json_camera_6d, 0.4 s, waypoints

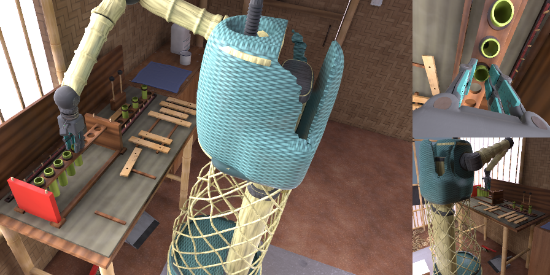R -539 29 1297, -14 75 64, -93 -32 17, 29. Base. Camera 1084, 10 -76 -64
{"arm": {"position": [-0.539, 0.029, 1.297], "rotation": [-0.330, 0.575, -0.748, -0.934, -0.316, 0.169], "gripper": 0.029}, "base": [0.000, 0.000, 0.000]}

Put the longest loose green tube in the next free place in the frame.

{"arm": {"position": [-0.539, 0.029, 1.298], "rotation": [-0.330, 0.575, -0.748, -0.934, -0.316, 0.168], "gripper": 0.042}, "base": [0.000, 0.000, 0.000]}
